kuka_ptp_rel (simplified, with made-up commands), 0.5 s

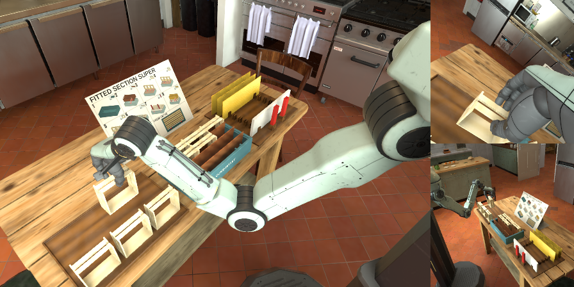R joints -64 32 105 -20 -101 23, 402 544 244, 3 3 -100, 86 52 5, 28, tips 19 32 149, 31 79 150, 8 79 150, -13 51 69. Torso joints 617. Base. Camera -170 447 871, 68 -25 -69, -32 -95 2

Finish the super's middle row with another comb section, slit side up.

PTP_REL {A1 12.11, A2 -6.94, A3 12.12, A4 6.65, A5 -0.93, A6 -9.39}
GRIP(13.3)
